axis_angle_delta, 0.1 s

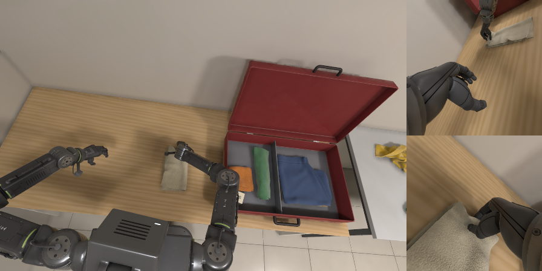R 586 -44 795, -10 11 -99, 100 0 -10, 4, tips 13 34 102, 13 51 105, 4 51 105, -11 45 103, -23 46 92. L 439 314 952, 0 0 -100, -74 67 0, 50, tips 12 -9 104, 18 -71 105, 3 -71 105, -11 -71 102, -22 -70 93. Base. Camera 112 -88 1965, 45 -7 -89, 7 -99 12

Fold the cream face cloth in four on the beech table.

right position: 0.0 -0.1 0.4; rotation: -0.66 0.66 -0.36 0.1; gripper: 0.0; thumb: 0.3 2.5 -1.3; index: 0.3 -1.9 -0.8; middle: 0.1 -0.9 -0.4; ring: 0.0 -0.1 0.0; little: 0.0 0.0 0.0
left position: 0.0 0.0 0.0; gripper: 5.0; thumb: 0.0 0.0 0.0; index: 0.0 0.0 0.0; middle: 0.0 0.0 0.0; ring: 0.0 0.0 0.0; little: -0.1 -0.3 -0.1
base: 0.0 0.0 0.0
